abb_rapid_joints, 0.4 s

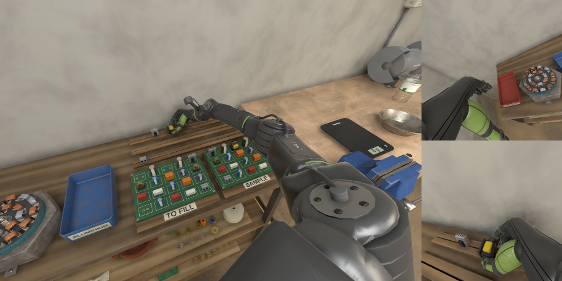R joints 57 44 -59 45 114 -34 1, 678 -353 14, 22 67 -71, 96 -29 2, 19, tips 15 23 124, 15 69 126, 6 44 74, -10 40 66, -22 40 59. L joints -10 119 26 104 105 -63 28, 462 371 329, 0 0 -100, -100 0 0, 96, tips 15 12 123, 21 -106 124, 4 -106 125, -13 -107 122, -28 -104 102. Torso joints 433. Base. Head -42 43. Camera 85 -55 545, 54 -48 -69, -66 -75 0
T_ROB_R: MoveAbsJ [56.9,44.1,-58.9,45.1,114.3,-34.1,0.6], vmax, fine, tool0;
T_ROB_R: g_MoveTo 18.6;
T_ROB_R: Set_thumb [15.4,22.9,124.4];
T_ROB_R: Set_index [15.0,69.3,125.7];
T_ROB_R: Set_middle [6.2,43.7,74.0];
T_ROB_R: Set_ring [-10.2,40.1,65.9];
T_ROB_R: Set_little [-21.7,39.6,59.1];
T_ROB_L: MoveAbsJ [-9.7,118.7,26.2,104.2,104.6,-62.8,28.2], vmax, fine, tool0;
T_ROB_L: g_MoveTo 96.0;
T_ROB_L: Set_thumb [15.0,12.0,123.1];
T_ROB_L: Set_index [21.1,-105.7,124.2];
T_ROB_L: Set_middle [4.0,-106.2,125.3];
T_ROB_L: Set_ring [-12.6,-106.9,121.5];
T_ROB_L: Set_little [-28.1,-104.4,102.2];
Set_torso [433.0];
Set_base [0.0,0.0,0.0];
Set_head [-41.5,43.3];

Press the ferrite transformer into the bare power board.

T_ROB_R: g_MoveTo 2.7;
T_ROB_R: Set_thumb [16.1,36.6,121.4];
T_ROB_R: Set_index [17.2,55.0,121.6];
T_ROB_R: Set_middle [6.2,43.7,71.0];
T_ROB_R: Set_ring [-10.2,40.1,62.9];
T_ROB_R: Set_little [-20.7,39.6,57.1];
Set_base [0.1,0.0,0.0];
